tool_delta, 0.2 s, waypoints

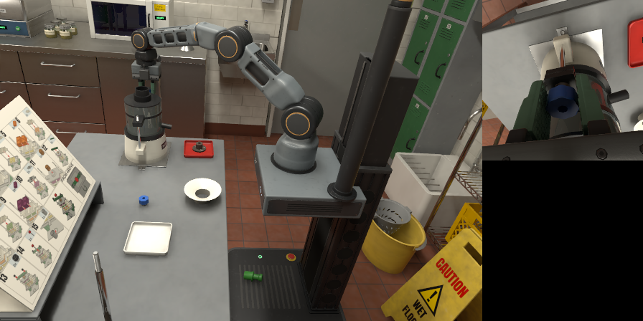R -303 521 1243, 0 100 -1, 100 0 1, 29. Base. Camera 1555, 5 54 84, 100 -9 0

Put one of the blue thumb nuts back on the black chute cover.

R501499501500501562471 B500500500
